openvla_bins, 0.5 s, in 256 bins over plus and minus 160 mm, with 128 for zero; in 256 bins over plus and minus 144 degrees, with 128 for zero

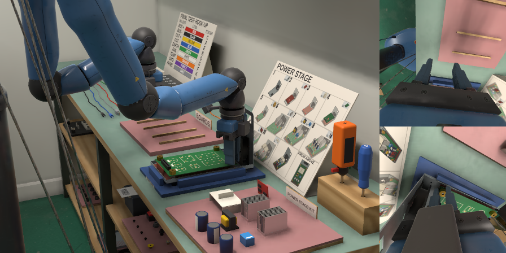R 119 90 1687, 2 94 33, -52 29 -80, 17. L -131 -49 1870, 3 94 33, 93 -14 33, 50. Base. Camera 704, -3 -94 -33

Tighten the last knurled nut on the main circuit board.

128 129 128 128 143 133 23 128 128 128 128 128 128 136 128 128 128
